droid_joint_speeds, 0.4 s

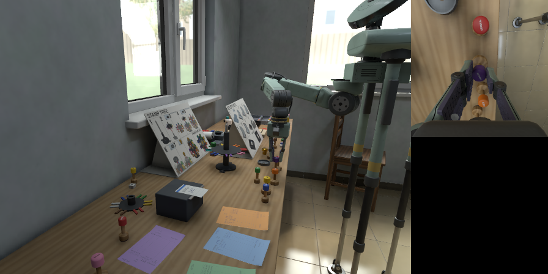R joints 23 103 -90 130 -80 81 21, 496 249 85, 0 0 -100, -100 8 0, 23. Torso joints 618. Base. Camera 460 1304 436, 31 -92 -25, -95 -32 0

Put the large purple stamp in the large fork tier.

[0.03, 0.13, 0.35, -0.12, 0.32, 0.21, -0.10, 1.00, -0.002, 0.000, 0.000, 0.000]
